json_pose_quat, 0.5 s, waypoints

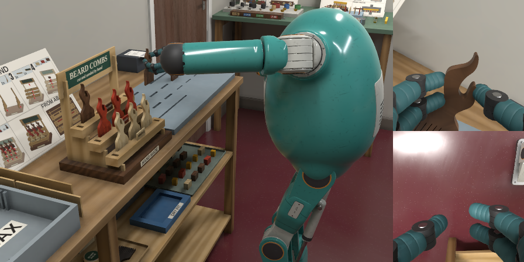R 20 -390 492, 2 -2 -100, 0 100 -2, 21, tips 0 -20 146, 12 18 146, -12 18 146. L 570 56 1071, 99 -7 -10, -1 -87 49, 25, tips 0 22 145, 12 -20 146, -12 -20 147. Base. Camera -241 1543 1586, 35 -83 -43, -92 -39 -1
{"right": {"position": [0.020, -0.390, 0.492], "rotation": [0.011, 0.000, 1.000, -0.008], "gripper": 0.021, "thumb": [0.000, -0.020, 0.146], "index": [0.012, 0.018, 0.146], "middle": [-0.012, 0.018, 0.146]}, "left": {"position": [0.570, 0.056, 1.071], "rotation": [0.194, 0.722, 0.165, 0.644], "gripper": 0.025, "thumb": [0.000, 0.022, 0.145], "index": [0.012, -0.020, 0.146], "middle": [-0.012, -0.020, 0.147]}, "base": [0.000, 0.000, 0.000]}

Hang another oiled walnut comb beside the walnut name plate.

{"right": {"position": [0.019, -0.390, 0.492], "rotation": [0.010, 0.000, 1.000, -0.008]}, "left": {"position": [0.548, 0.164, 1.125], "rotation": [0.211, 0.693, 0.165, 0.669], "gripper": 0.010, "thumb": [0.000, 0.012, 0.143], "index": [0.012, -0.013, 0.144], "middle": [-0.012, -0.011, 0.144]}}
